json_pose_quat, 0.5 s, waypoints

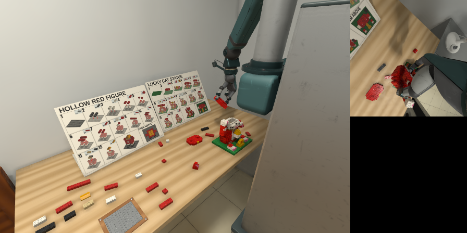R 281 470 193, -63 7 -78, 74 -27 -62, 37, tips 15 11 125, 16 80 125, 6 45 63. Base. Camera -429 40 533, 59 66 -47, 74 -68 -3
{"arm": {"position": [0.281, 0.470, 0.193], "rotation": [0.229, -0.758, -0.559, 0.245], "gripper": 0.037, "thumb": [0.015, 0.011, 0.125], "index": [0.016, 0.080, 0.125], "middle": [0.006, 0.045, 0.063]}, "base": [0.000, 0.000, 0.000]}

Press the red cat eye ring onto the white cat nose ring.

{"arm": {"position": [0.264, 0.426, 0.188], "rotation": [0.154, -0.926, -0.241, 0.245], "gripper": 0.021, "thumb": [0.017, 0.029, 0.123], "index": [0.017, 0.062, 0.123], "middle": [0.007, 0.045, 0.063]}}
